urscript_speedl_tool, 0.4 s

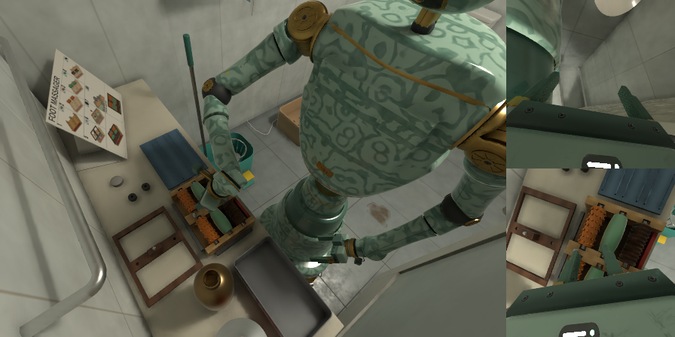R -125 739 369, -48 87 13, 30 2 95, 40. L 317 971 285, -75 64 16, -48 -36 -80, 110. Base. Camera 1606, 5 83 56, 100 -6 0

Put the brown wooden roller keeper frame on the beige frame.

speedl(in_tool([0.012, -0.098, 0.011, 0.36, 0.07, -0.60]), a=5) # right
rq_move(161) # right
speedl(in_tool([0.000, 0.000, 0.000, 0.00, 0.00, 0.00]), a=5) # left
rq_move(0) # left
set_base([0.000, 0.000, 0.000])
